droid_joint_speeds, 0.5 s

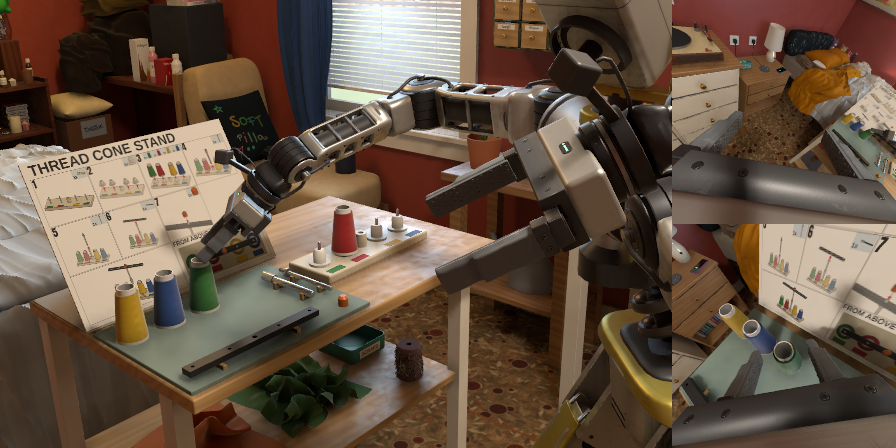R joints 86 54 -97 93 -129 45 53, 622 -280 919, 72 5 -69, 6 -100 0, 62. L joints -14 65 83 139 -85 96 31, 299 381 1184, 88 -9 -46, -3 -99 12, 110. Torso joints 377. Base. Camera 371 958 1407, 2 -94 -34, -100 -1 -4

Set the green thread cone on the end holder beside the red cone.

[0.00, -0.02, 0.00, -0.02, 0.00, 0.00, 0.00, 0.44, 0.00, 0.00, 0.00, 0.00, 0.00, 0.00, 0.00, 0.00, 0.000, 0.000, 0.000, 0.000]
